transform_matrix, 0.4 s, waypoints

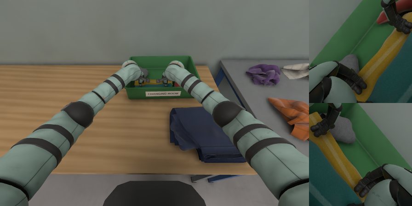R 702 -66 38, 3 0 -100, 99 15 3, 23, tips 13 22 105, 18 57 105, 3 57 105. L 704 81 38, 3 0 -100, -99 13 -3, 23, tips 12 -22 104, 18 -57 105, 3 -57 105. Base. Head 0 43. Camera 154 0 541, 62 0 -79, 0 -100 0
right matrix: -0.147 0.988 0.035 0.702 0.989 0.147 0.003 -0.066 -0.002 0.035 -0.999 0.038; gripper: 0.023; thumb: 0.013 0.022 0.105; index: 0.018 0.057 0.105; middle: 0.003 0.057 0.105
left matrix: -0.133 -0.991 0.031 0.704 -0.991 0.133 -0.003 0.081 -0.001 -0.031 -1.000 0.038; gripper: 0.023; thumb: 0.012 -0.022 0.104; index: 0.018 -0.057 0.105; middle: 0.003 -0.057 0.105
base: 0.000 0.000 0.000
head: -0.001 0.752

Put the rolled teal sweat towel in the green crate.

right matrix: -0.155 0.986 0.068 0.688 0.988 0.155 0.010 -0.075 0.000 0.069 -0.998 0.146; gripper: 0.022; thumb: 0.013 0.021 0.105; index: 0.017 0.057 0.105; middle: 0.003 0.058 0.105
left matrix: -0.140 -0.988 0.065 0.689 -0.990 0.140 -0.011 0.084 0.002 -0.066 -0.998 0.145; gripper: 0.022; middle: 0.004 -0.057 0.105
